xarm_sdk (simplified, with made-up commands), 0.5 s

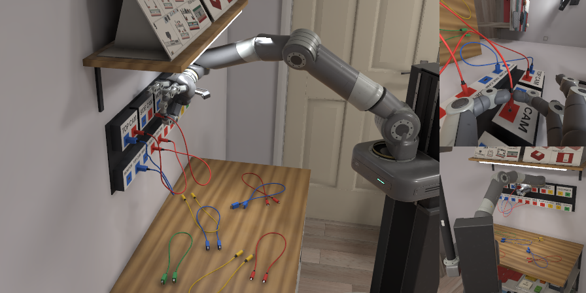R 750 -284 1226, 67 63 -40, 22 34 91, 3, tips 0 -16 157, 30 94 176, 0 9 160, -30 95 176. Base. Camera 1164 1232 1852, -34 -84 -42, -93 37 1
arm.set_servo_cartesian([750.1, -283.8, 1225.6, 113.5, 4.9, 135.3])
arm.set_gripper_position(14)
arm.move_thumb(0.0, -16.4, 156.7)
arm.move_index(30.3, 94.1, 175.9)
arm.move_middle(0.0, 9.5, 159.7)
arm.move_ring(-30.3, 94.6, 175.7)
base.move(0.0, 0.0, 0.0)

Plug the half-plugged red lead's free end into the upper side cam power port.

arm.set_servo_cartesian([760.9, -293.7, 1226.4, 113.4, 5.0, 135.1])
arm.set_gripper_position(0)
arm.move_thumb(0.0, 1.3, 145.0)
arm.move_index(30.3, 94.2, 175.9)
arm.move_middle(0.0, -19.5, 138.6)
arm.move_ring(-30.3, 94.7, 175.7)
base.move(-0.1, 0.0, 0.0)
